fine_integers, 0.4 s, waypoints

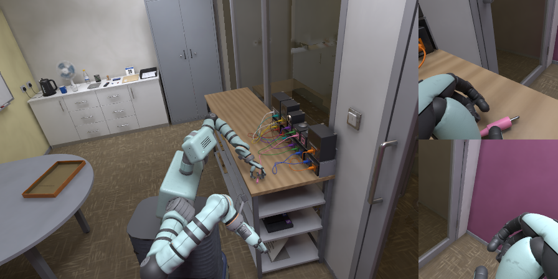R 472 -402 243, 46 24 -85, 47 -88 0, 12, tips 14 22 91, 14 57 92, 6 36 62. L 458 230 16, -7 -58 -81, -99 12 1, 13, tips 14 -22 90, 14 -58 92, 6 -37 62. Base. Camera 471 -1007 1013, -18 85 -49, 98 13 -13
47161,-40204,24288,-28189,-7124,-7938,1248,1396,2168,9055,1439,5734,9153,561,3617,6203,45819,22975,1569,17415,-19577,5521,1283,1424,-2168,9019,1450,-5761,9162,554,-3663,6217,0,0,0

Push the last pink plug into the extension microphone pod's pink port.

47153,-40194,24296,-28188,-7128,-7955,1273,1404,2177,9055,1444,5720,9148,564,3648,6148,45770,22521,-3,17433,-19570,5529,1266,1428,-2176,9044,1457,-5737,9139,555,-3666,6170,9,-12,-4
